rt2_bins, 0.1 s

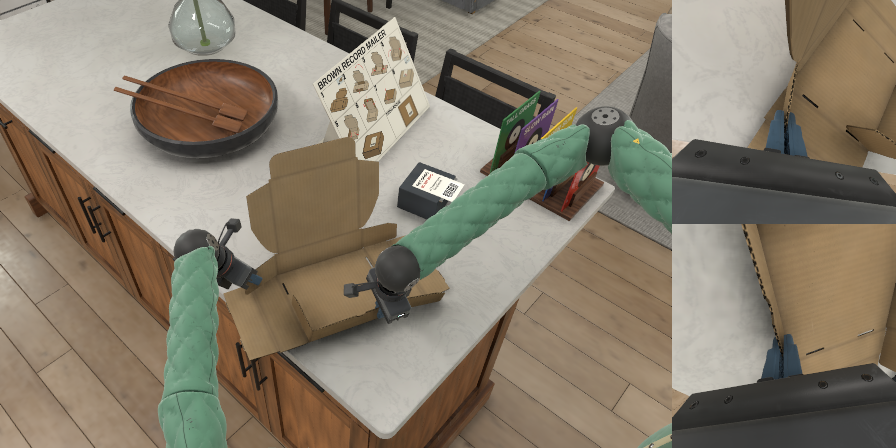R 704 97 959, 23 -5 -97, 95 -20 23, 2. L 936 283 969, 0 -55 -84, -96 -22 14, 3. Base. Camera 141 614 2049, 56 -39 -73, -58 -82 0

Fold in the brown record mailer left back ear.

0 128 128 127 128 128 128 255 123 127 126 134 124 144 255 128 128 128
